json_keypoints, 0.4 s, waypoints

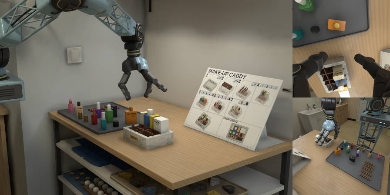R 663 -159 161, 7 -1 -100, 98 -18 7, 62, tips 0 -44 176, 30 124 157, 0 42 178, -30 123 158. Camera -156 -1680 544, 48 85 -22, 87 -50 -1
{"arm": {"points": [653.8, -157.3, 280.3, 622.2, -151.1, 157.6, 702.9, -166.1, 163.6], "thumb": [0.0, -43.9, 175.8], "index": [30.3, 124.4, 156.9], "middle": [0.0, 41.7, 177.8], "ring": [-30.3, 123.3, 158.4]}}

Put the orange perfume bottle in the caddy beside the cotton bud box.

{"arm": {"points": [661.8, -92.3, 244.5, 625.2, -82.7, 123.3, 705.5, -103.9, 125.9], "thumb": [0.0, -44.3, 175.8], "index": [30.3, 123.6, 157.6], "middle": [0.0, 42.1, 177.9], "ring": [-30.3, 125.0, 156.9]}}
